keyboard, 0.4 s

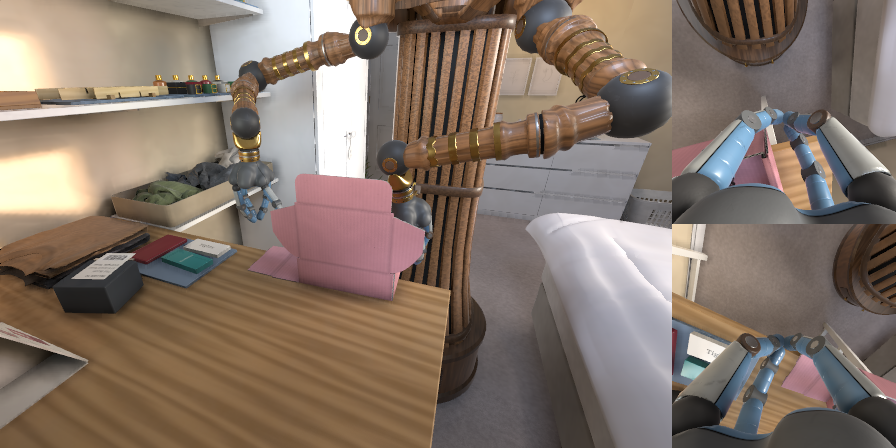R -256 389 902, -2 100 2, 78 3 -63, 132, tips 0 -12 180, 10 2 179, 0 140 161, -12 0 180. L 207 437 730, 27 96 8, 92 -28 27, 131, tips 0 10 179, 13 0 181, 0 -141 160, -13 0 181. Base. Camera 1235, 0 42 91, 100 1 0

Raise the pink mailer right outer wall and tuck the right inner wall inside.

R> a37 f57 w37 k8 e1 l9 x2 L> x16 middle 0 1 0
